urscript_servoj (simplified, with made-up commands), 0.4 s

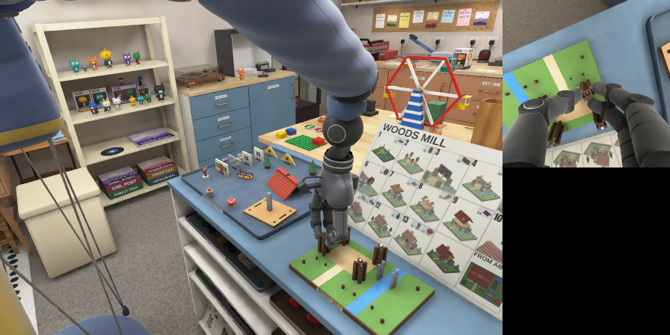R joints 80 90 -106 102 -65 -2 46, 487 -730 76, -2 7 -100, 58 81 5, 9, tips 0 -17 177, 15 18 178, -15 13 177. Torso joints 842. Camera -47 -1036 544, 63 64 -43, 69 -72 -7
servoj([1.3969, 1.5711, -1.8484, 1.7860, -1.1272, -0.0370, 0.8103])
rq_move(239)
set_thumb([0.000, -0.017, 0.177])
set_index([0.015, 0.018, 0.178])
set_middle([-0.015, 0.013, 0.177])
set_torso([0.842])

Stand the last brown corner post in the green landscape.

servoj([1.3801, 1.5633, -1.8560, 1.7765, -1.1016, -0.0391, 0.8072])
rq_move(255)
set_thumb([0.000, -0.011, 0.175])
set_index([0.015, 0.010, 0.176])
set_middle([-0.015, 0.012, 0.176])
